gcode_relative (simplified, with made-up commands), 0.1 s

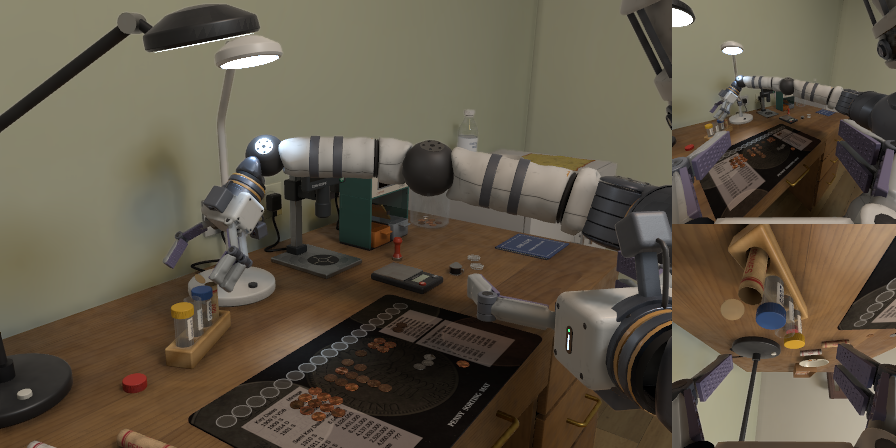R 661 -394 128, 57 43 -71, -60 80 0, 116. L 355 75 278, -12 -99 -7, -99 12 2, 120. Camera 641 505 474, -21 -93 -29, -97 22 0

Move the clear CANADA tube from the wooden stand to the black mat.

T1 G91 G1 X0.0 Y-0.5 Z-2.2 A0.0 B0.0 C0.0 S82.0
